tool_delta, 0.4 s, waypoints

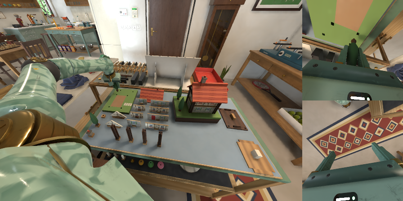R 477 296 -273, 1 100 0, 35 0 94, 110. L -268 434 650, -1 94 34, -100 0 -1, 28. Base. Head 39 42. Camera 540, 0 67 74, 100 0 0

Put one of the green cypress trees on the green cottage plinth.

R500500500 L460490526500499499472
